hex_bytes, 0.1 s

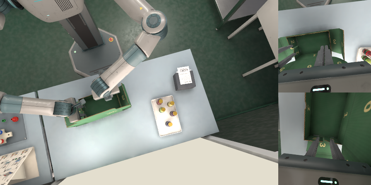R -357 1043 39, 4 100 -1, 34 -2 -94, 43. L -170 955 125, -3 100 -1, 94 3 33, 4. Base. Camera 1132, 0 99 15, 100 0 0

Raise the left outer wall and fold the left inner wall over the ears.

800800800800800800ABC7DF9477E987A7FB801FFF800800800
